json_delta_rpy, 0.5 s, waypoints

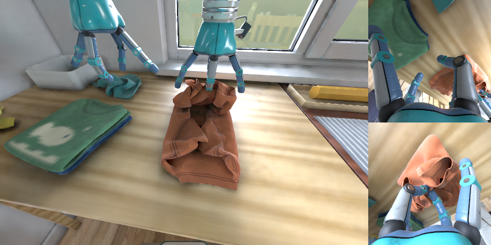R 455 -59 109, -1 1 -100, -99 14 1, 0, tips 0 -8 121, 76 0 122, 0 5 118, -75 0 122. L 461 156 144, 0 0 -100, 99 -15 0, 44, tips 0 29 123, 95 0 109, 0 -28 123, -93 0 111. Base. Head 0 42. Camera 162 0 257, 74 0 -67, 0 -100 0

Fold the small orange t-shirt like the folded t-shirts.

{"right": {"position": {"x": -19.2, "y": 4.3, "z": 0.0}, "rotation": {"roll": -0.5, "pitch": -2.2, "yaw": 0.0}, "thumb": {"thumb_x": 0.0, "thumb_y": 24.6, "thumb_z": -20.6}, "index": {"index_x": -0.1, "index_y": 0.0, "index_z": 0.1}, "middle": {"middle_x": 0.0, "middle_y": -29.6, "middle_z": -28.5}, "ring": {"ring_x": 0.1, "ring_y": 0.0, "ring_z": 0.1}}, "left": {"position": {"x": -0.4, "y": 0.0, "z": 0.2}, "rotation": {"roll": 0.0, "pitch": -0.1, "yaw": 0.0}, "thumb": {"thumb_x": 0.0, "thumb_y": -0.6, "thumb_z": 0.0}, "index": {"index_x": 1.4, "index_y": 0.0, "index_z": -0.9}, "middle": {"middle_x": 0.0, "middle_y": 0.3, "middle_z": -0.1}, "ring": {"ring_x": -3.4, "ring_y": 0.0, "ring_z": -3.3}}, "base": {"forward": 0.4, "left": 0.0, "turn_left": 0.0}, "head": {"pan": -0.1, "tilt": 0.0}}
